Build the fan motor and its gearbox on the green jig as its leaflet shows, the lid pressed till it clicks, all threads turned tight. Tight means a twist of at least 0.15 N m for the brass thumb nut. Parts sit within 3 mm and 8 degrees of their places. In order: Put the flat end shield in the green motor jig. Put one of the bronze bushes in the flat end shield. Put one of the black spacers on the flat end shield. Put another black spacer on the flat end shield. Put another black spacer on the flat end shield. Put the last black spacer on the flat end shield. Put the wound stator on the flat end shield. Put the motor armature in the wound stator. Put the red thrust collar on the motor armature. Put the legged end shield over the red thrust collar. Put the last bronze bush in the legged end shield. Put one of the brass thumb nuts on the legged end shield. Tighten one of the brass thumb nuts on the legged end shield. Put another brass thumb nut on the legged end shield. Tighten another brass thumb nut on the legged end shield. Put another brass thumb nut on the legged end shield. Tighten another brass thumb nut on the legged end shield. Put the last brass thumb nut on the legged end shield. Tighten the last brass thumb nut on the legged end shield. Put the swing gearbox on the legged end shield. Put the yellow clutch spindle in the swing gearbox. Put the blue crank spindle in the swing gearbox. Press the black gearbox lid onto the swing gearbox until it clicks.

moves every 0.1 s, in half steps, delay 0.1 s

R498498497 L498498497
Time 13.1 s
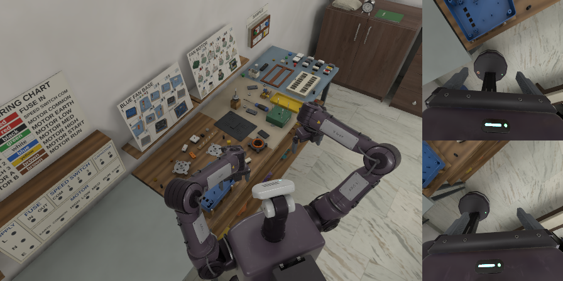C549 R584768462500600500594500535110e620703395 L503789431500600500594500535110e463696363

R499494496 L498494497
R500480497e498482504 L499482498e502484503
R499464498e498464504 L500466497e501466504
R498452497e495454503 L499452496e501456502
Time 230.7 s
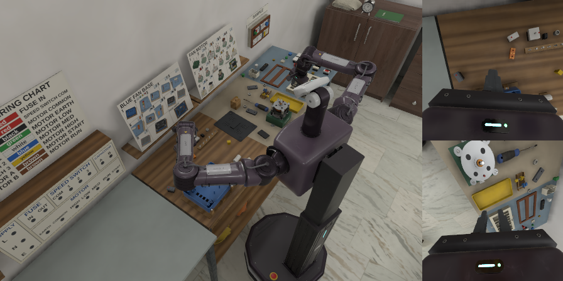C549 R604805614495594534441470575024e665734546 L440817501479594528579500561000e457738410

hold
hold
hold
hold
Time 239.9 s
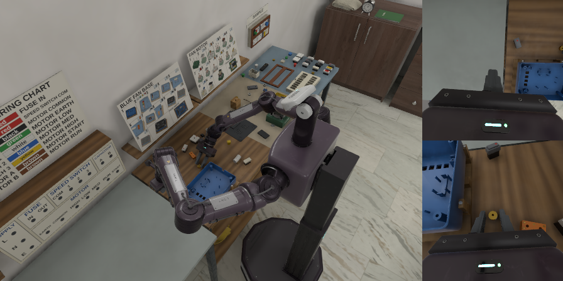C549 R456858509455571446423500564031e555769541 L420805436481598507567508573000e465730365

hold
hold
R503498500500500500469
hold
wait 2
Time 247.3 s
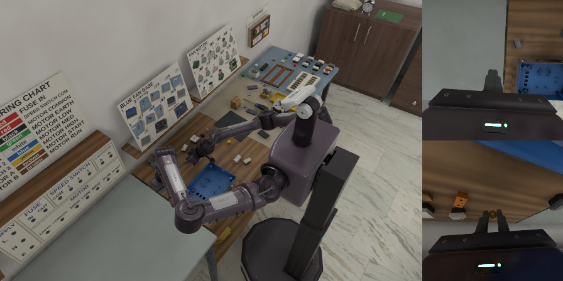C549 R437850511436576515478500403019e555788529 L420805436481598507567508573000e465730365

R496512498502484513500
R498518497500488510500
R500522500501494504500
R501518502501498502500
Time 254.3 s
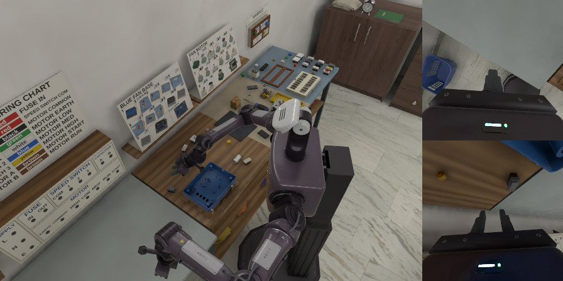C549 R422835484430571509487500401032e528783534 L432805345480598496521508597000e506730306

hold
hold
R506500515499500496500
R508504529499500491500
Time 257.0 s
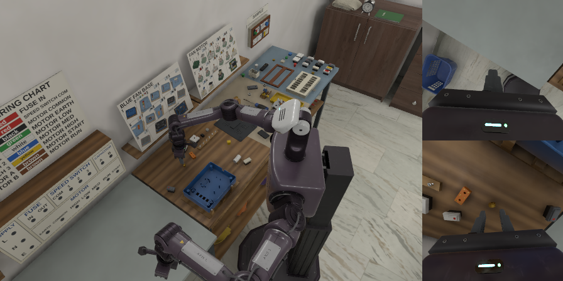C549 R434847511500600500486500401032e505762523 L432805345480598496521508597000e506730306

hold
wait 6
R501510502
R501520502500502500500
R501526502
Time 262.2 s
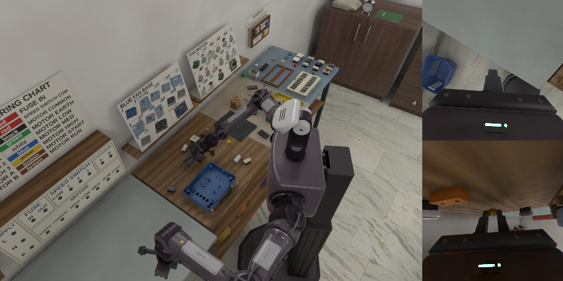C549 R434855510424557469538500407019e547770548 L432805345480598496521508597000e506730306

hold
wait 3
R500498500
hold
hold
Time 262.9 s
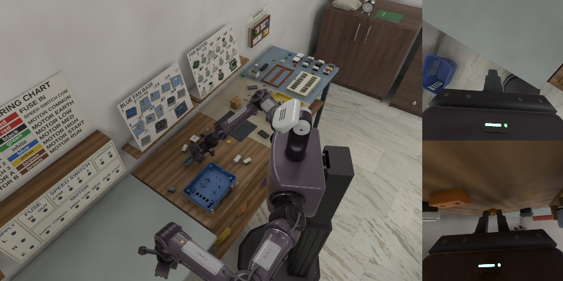C549 R434855510424557469538500407019e547770548 L432805345480598496521508597000e506730306

hold
R502500499
R502504499
R502508499
R503508500
R503508500
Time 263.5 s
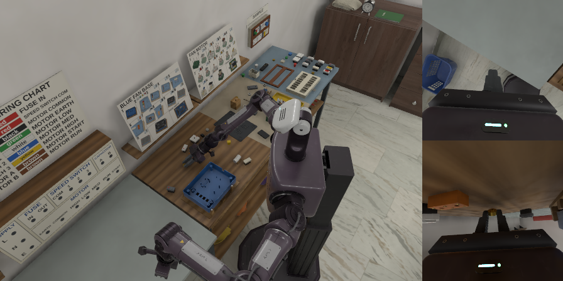C549 R434857510424557469538500407019e546771547 L432805345480598496521508597000e506730306

R503508500
R502506499
R502502499
hold
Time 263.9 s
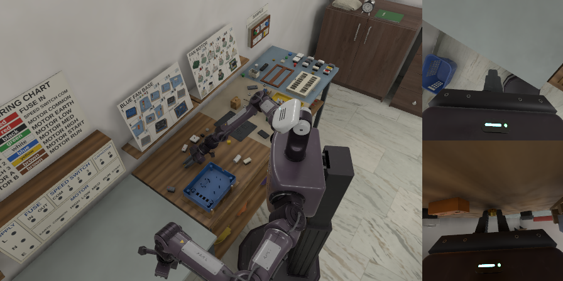C549 R434858510424557469538500407019e546772547 L432805345480598496521508597000e506730306

hold
R503500500500500500512
hold
hold
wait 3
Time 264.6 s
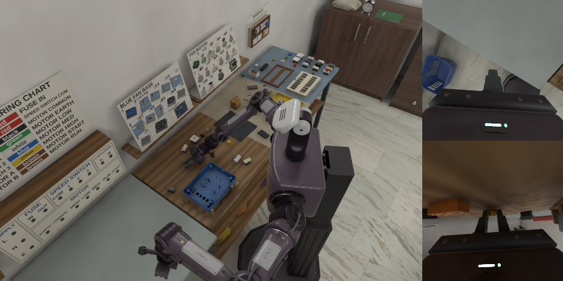C549 R434859510424557469538500407031e546772547 L432805345480598496521508597000e506730306

R502490499
R502476499
R500466500502500496500
R503464500505500487500
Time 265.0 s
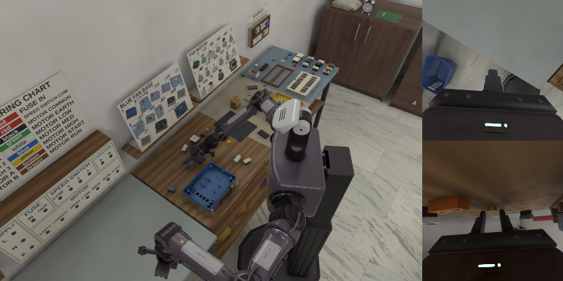C549 R434856510424558469538500407031e547770548 L432805345480598496521508597000e506730306

R504470499508500477500
R506480501514500471500
R507486503516500467500
R508488501513500466500
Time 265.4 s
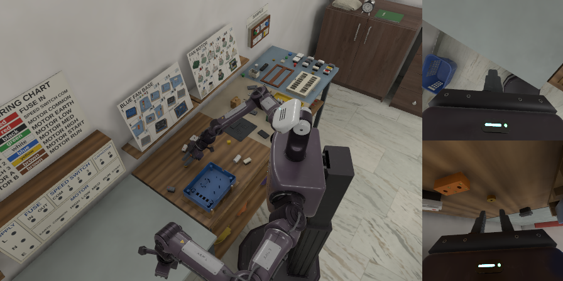C549 R435850510436573474537500407031e544765548 L432805345480598496521508597000e506730306

R508488501513500466500
R508488501515500465500
R507486503516500467500
R504486502516500467500e428486468
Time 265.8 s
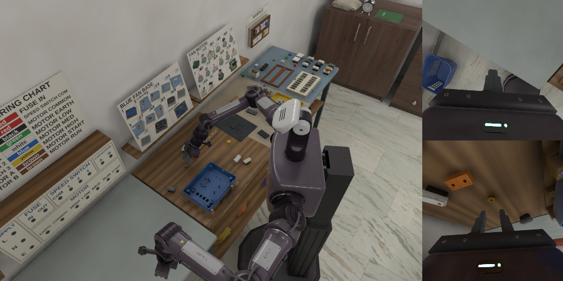C549 R436848511454587481537500407031e536764546 L432805345480598496521508597000e506730306

R503488500515500465500e422484460
R502488499515500465500
R500490497514500468500
R498490497514500471500
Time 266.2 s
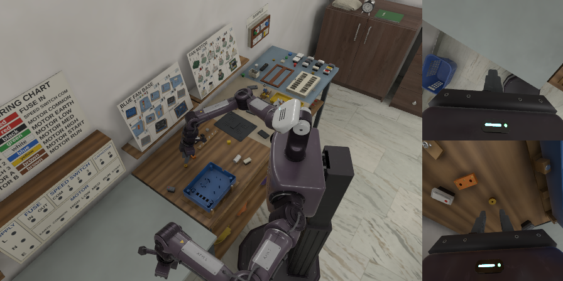C549 R437845511481598492537500407031e517760536 L432805345480598496521508597000e506730306

R500500497510500473500
R502512499509500479500
R504520502507500485500e459496453
R504520502e479496473
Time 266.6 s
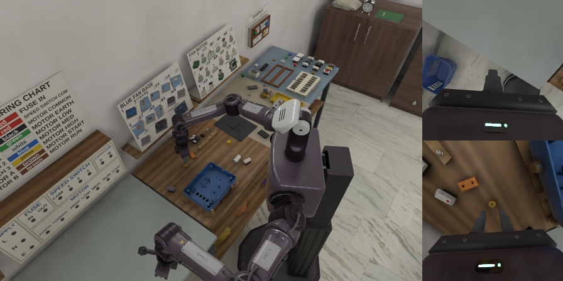C549 R436847511499600499537500407031e506759526 L432805345480598496521508597000e506730306

R504514502e488498486
R503506500e493502490
hold
hold
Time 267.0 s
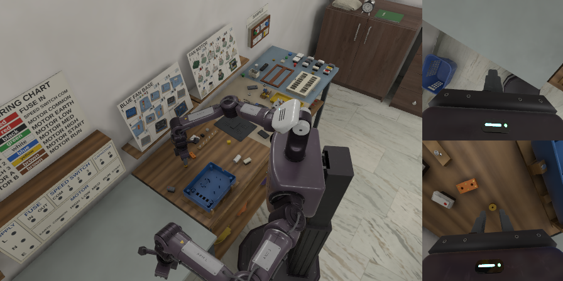C549 R436849511500600500537500407031e505758525 L432805345480598496521508597000e506730306

hold
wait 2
R506500501
hold
hold
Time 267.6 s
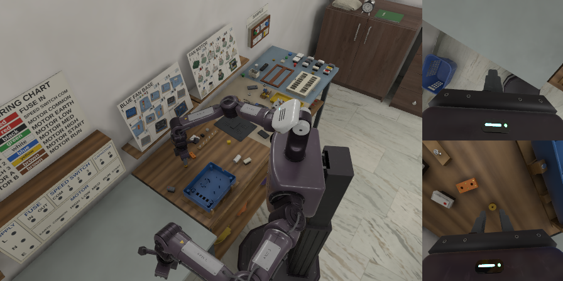C549 R436849511500600500537500407031e505758525 L432805345480598496521508597000e506730306

hold
R503514500
R504528502
R506538501501498502500
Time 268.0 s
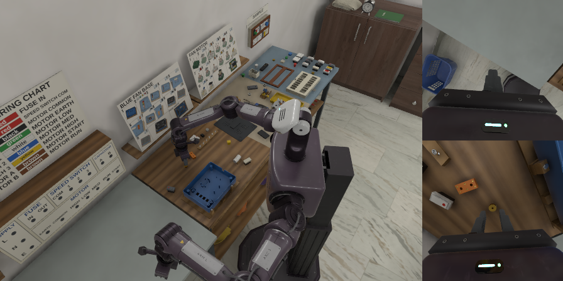C549 R436853511500600500537500407031e505760524 L432805345480598496521508597000e506730306

R506540501
R503534500
R503524500
R503510500
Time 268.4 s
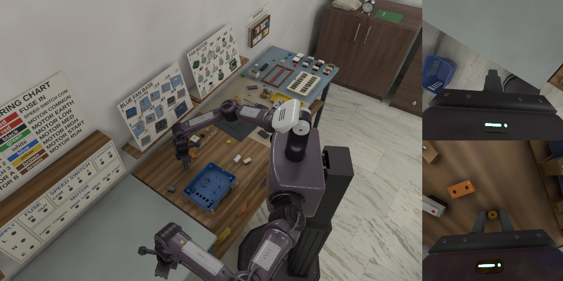C549 R437860511500600500538500408031e505763523 L432805345480598496521508597000e506730306

hold
hold
hold
R503498500500500500469
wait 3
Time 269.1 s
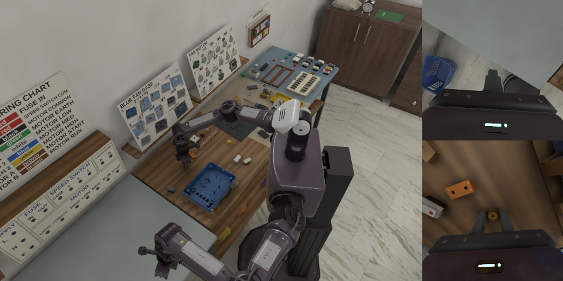C549 R437861511500600500538500408031e505764523 L432805345480598496521508597000e506730306

hold
hold
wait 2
R503490500
R503476500
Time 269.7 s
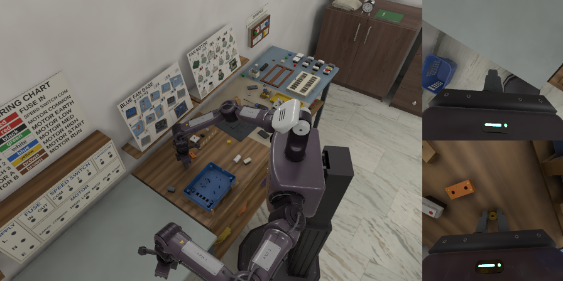C549 R437861511500600500538500408019e505763523 L432805345480598496521508597000e506730306

R503456490
R502434472500498500500
R500424448500492500500e484462492
R500424427500486500500e476446480
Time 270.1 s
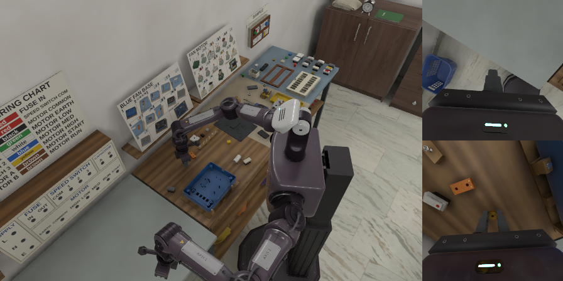C549 R436850507499600500539501408019e505757525 L432805345480598496521508597000e506730306

R500426417499482498500e470434468
R500426417499482498500e471432462
R500428417500482500500e473430455
R501432418500482500500e476430449
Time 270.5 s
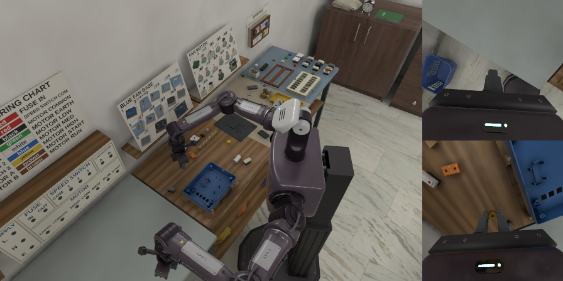C549 R435834489500600500551500414019e499742518 L432805345480598496521508597000e506730306

R501436428500484500500e479436446
R502446440500488500500e485448452
R502460454e489466461
R501472470499498498500e493482473
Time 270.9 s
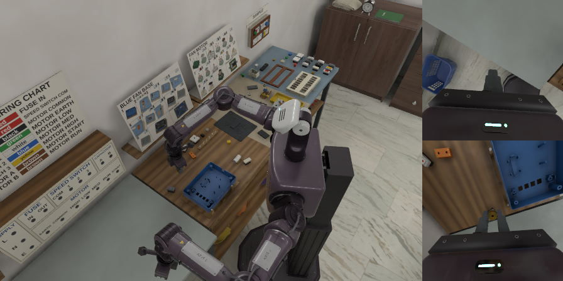C549 R435821474499600501560501420019e497730509 L432805345480598496521508597000e506730306

R502484486e495486479
Re496494488
R503498500
hold
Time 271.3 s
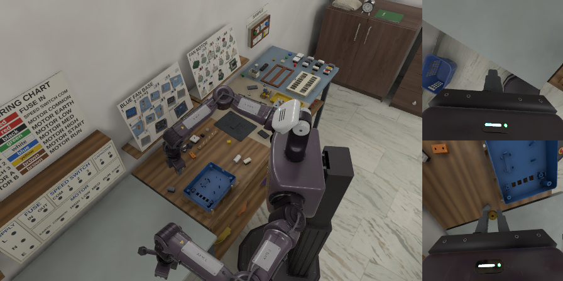C549 R434818471500600500560500420019e496728507 L432805345480598496521508597000e506730306

hold
B499499500
B497497501
B495493502
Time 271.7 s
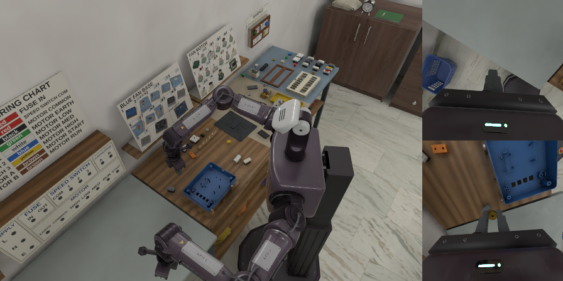C549 R435818471500600500560500420019e497728508 L432805345480598496521508597000e507730306

B492488502
B488484502
B485481503
B483478504
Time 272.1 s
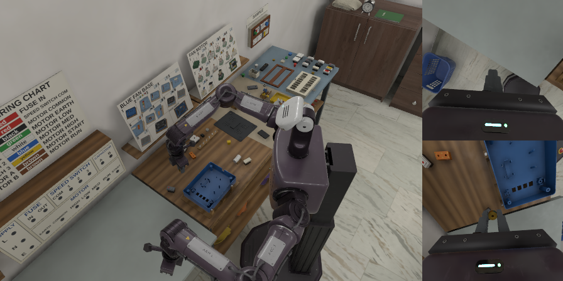C549 R439818475500600500561500420019e500728511 L437805349480598496521508598000e511730310

B480474505
B477470506
B475467506
B473464507
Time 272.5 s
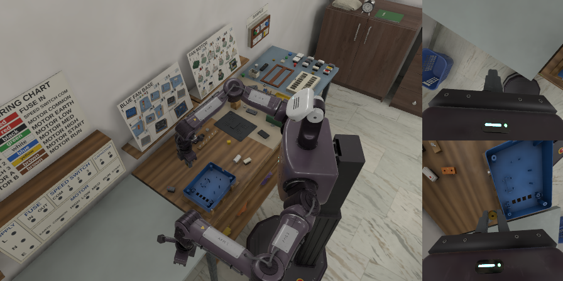C549 R450818484500600500562500422019e512728523 L451805359480598496519508598000e527730322

B471461507
B468458508
B466455508
B464453509
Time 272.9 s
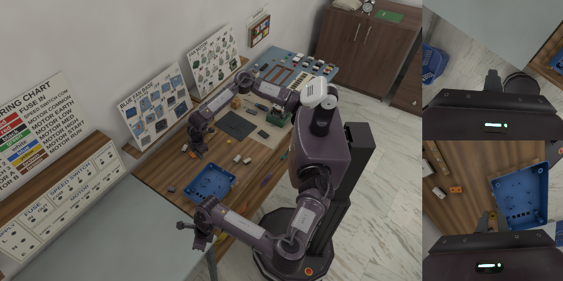C549 R463818496500600500564500423019e522728534 L466805370480598495517508598000e540730333

B463451509
B462449509
B460446510
B458445511
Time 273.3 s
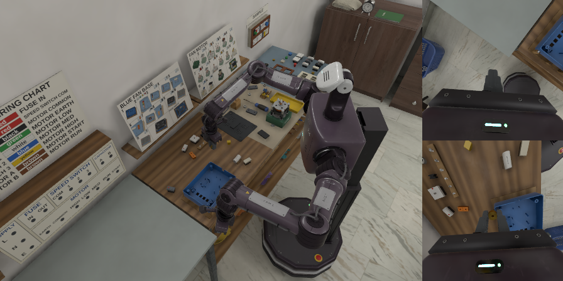C549 R483818515500600500566500425019e542728557 L490805389480598495514508599000e567730356

B458444510
B457443510
B456441511
B456441511
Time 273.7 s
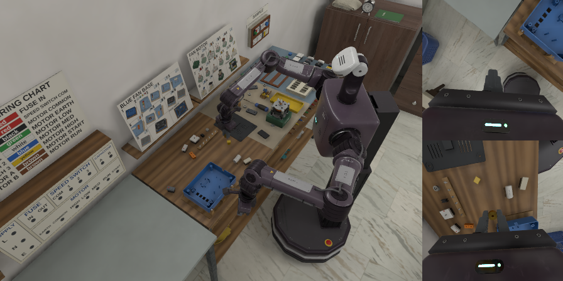C549 R499818532500600500568500427019e555728572 L511805406480598494511508599000e586730373

B456441511
B455441511
B455441511
B456441511
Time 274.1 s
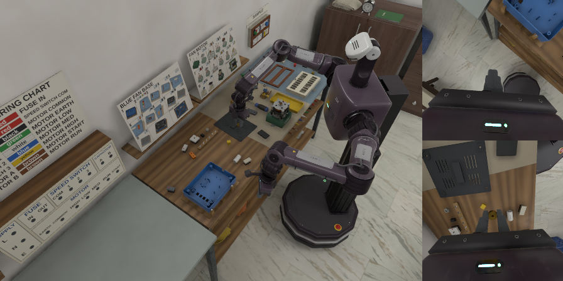C549 R521818555500600500571500430019e577728601 L537805430480598493507508599000e616730403

B457442511
B457443510
B458444510
B459446510
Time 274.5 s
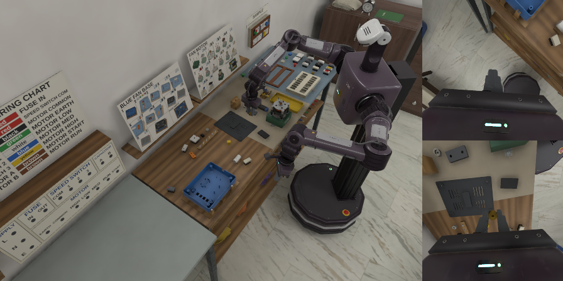C549 R537818574500600500573500432019e589728618 L556805449481598493504508600000e633730421

B460447510
B462449509
B464451509
B465454509
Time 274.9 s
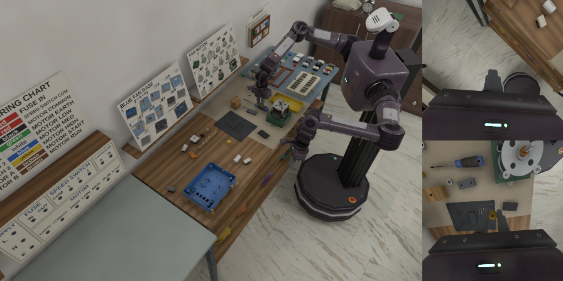C549 R554818595500600500575500434019e607728644 L578805472481598492501508600000e658730449

B467456508
B469459508
B471462507
B473465506
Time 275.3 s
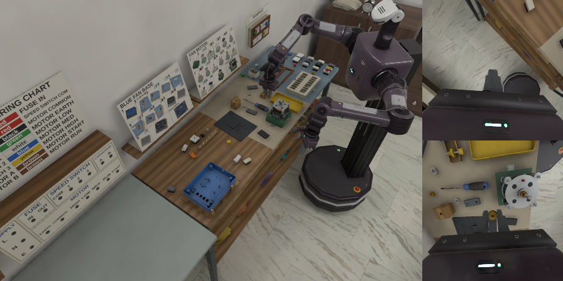C549 R566818611500600500577500436019e618728661 L593805488481598492498508600000e674730467

B476468506
B478471506
B481475505
B484479504
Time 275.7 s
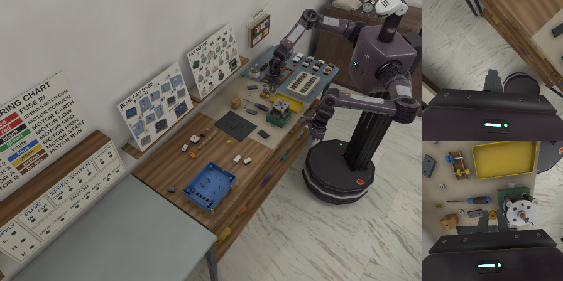C549 R574818621500600500578500437019e624728670 L602805499481598491497508600000e682730477

B487483503
B489486502
B492490502
B496494501
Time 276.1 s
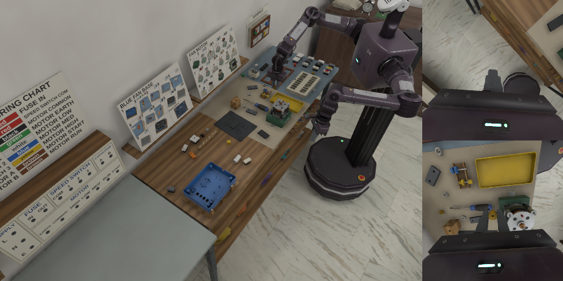C549 R579818628500600500578500438019e629728679 L608805506481598491496508600000e690730487

hold
hold
hold
hold
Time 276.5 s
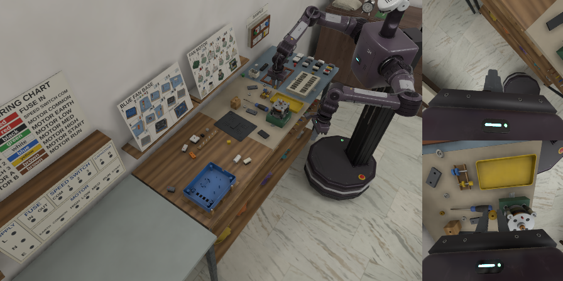C549 R578818628500600500578500438019e629728679 L608805506481598491496508600000e690730487

hold
hold
hold
hold
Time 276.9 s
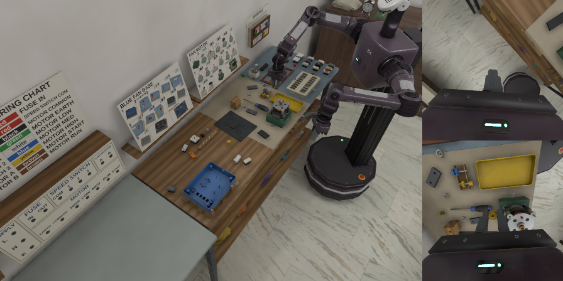C549 R579818629500600500578500438019e629728680 L608805506481598491496508600000e690730487

hold
hold
R506494488
R510490473
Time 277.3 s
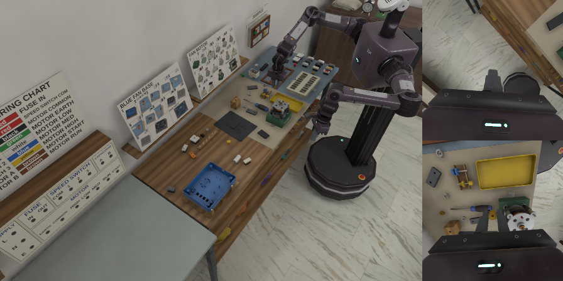C549 R579818627500600500578500438019e629728679 L608805506481598491496508600000e690730487

R515486452e500488458
R518486438498498501500e501484446
R517498444
R514516461
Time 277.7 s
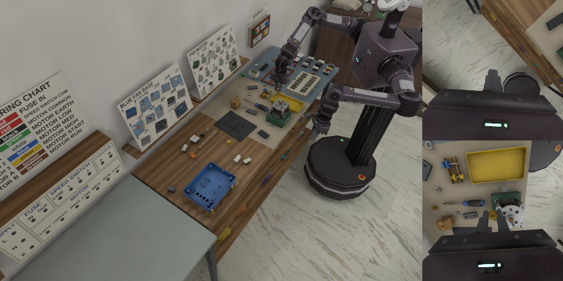C549 R582816615500600500579500439019e629725670 L608805506481598491496508600000e690730487

R507524483
R502522499
hold
R504502502
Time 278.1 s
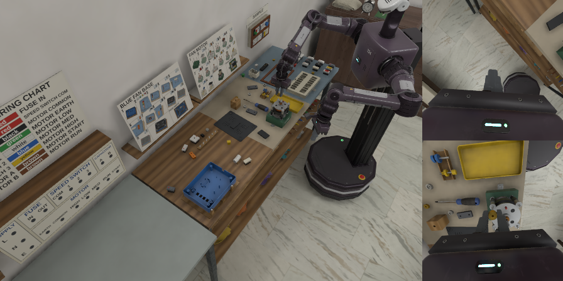C549 R582821613500600500579500438019e628728668 L608805506481598491496508600000e690730487

hold
hold
hold
hold
